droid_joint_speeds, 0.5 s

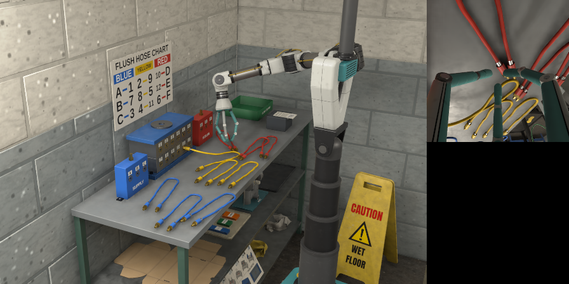R joints 74 33 -92 66 102 -82 -146, 598 -218 51, -29 21 -93, -95 3 30, 23, tips 0 -18 199, 16 9 200, -15 9 200. Torso joints 499. Base. Camera -649 1847 1027, 50 -78 -38, -84 -54 1

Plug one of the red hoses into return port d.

[-0.08, -0.05, 0.01, -0.11, -0.04, 0.04, -0.07, 0.86, 0.000, 0.000, 0.000, 0.000, 0.000, 0.000, 0.000, 0.000, 0.000, 0.000, 0.000, 0.000, 0.000]
